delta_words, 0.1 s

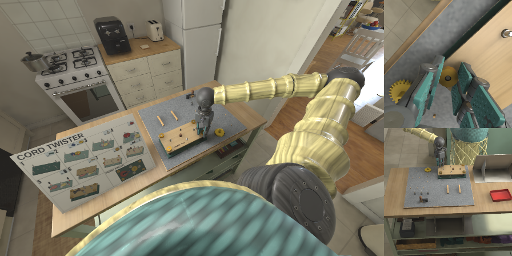R 60 604 488, 0 100 0, -87 0 50, 23. Base. Head -36 50. Camera 1594, 0 76 65, 100 0 0

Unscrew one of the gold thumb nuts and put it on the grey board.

R right 0 ccw 25 close 23 B500500500
